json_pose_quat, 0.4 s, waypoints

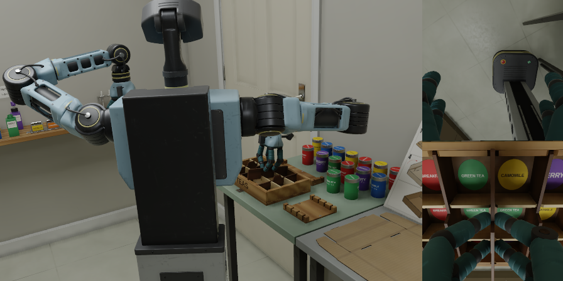R 394 -257 76, -8 14 -99, -86 -50 0, 0, tips 19 -8 131, 19 9 131, -19 8 131, -19 -9 131. L 345 222 293, 0 0 -100, 0 -100 0, 112, tips 19 66 131, 19 -66 131, -19 -66 131, -19 66 131. Base. Camera -1002 -151 649, 95 6 -31, 5 -100 -7
{"right": {"position": [0.394, -0.257, 0.076], "rotation": [0.039, -0.864, 0.497, 0.069], "gripper": 0.000, "thumb": [0.019, -0.008, 0.131], "index": [0.019, 0.009, 0.131], "middle": [-0.019, 0.008, 0.131], "ring": [-0.019, -0.009, 0.131]}, "left": {"position": [0.345, 0.222, 0.293], "rotation": [0.000, 1.000, 0.000, -0.001], "gripper": 0.112, "thumb": [0.019, 0.066, 0.131], "index": [0.019, -0.066, 0.131], "middle": [-0.019, -0.066, 0.131], "ring": [-0.019, 0.066, 0.131]}, "base": [0.000, 0.000, 0.000]}

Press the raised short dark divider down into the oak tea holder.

{"right": {"position": [0.393, -0.258, 0.089], "rotation": [0.030, -0.867, 0.497, 0.035], "thumb": [0.019, 0.013, 0.118], "index": [0.019, -0.021, 0.111], "middle": [-0.019, -0.022, 0.111], "ring": [-0.019, 0.022, 0.111]}, "left": {"position": [0.346, 0.222, 0.293]}}
